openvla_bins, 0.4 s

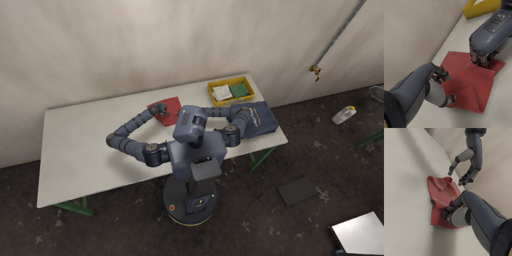R -93 -81 1605, -28 30 91, -92 -36 -16, 0, tips 14 45 123, 21 51 126, 5 50 125, -13 47 122, -27 49 109. L -221 -114 1550, -3 44 90, -28 86 -43, 42, tips 15 -20 124, 21 -76 126, 4 -79 125, -12 -77 122, -28 -79 109. Base. Camera 2170, 5 -50 -87

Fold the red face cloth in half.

128 128 128 131 119 133 0 128 128 128 128 128 128 128 128 128 128 128 128 128 128 128 142 149 128 116 137 150 101 128 127 128 128 129 128 128 129 128 128 128 128 128 128 128 128 128 128
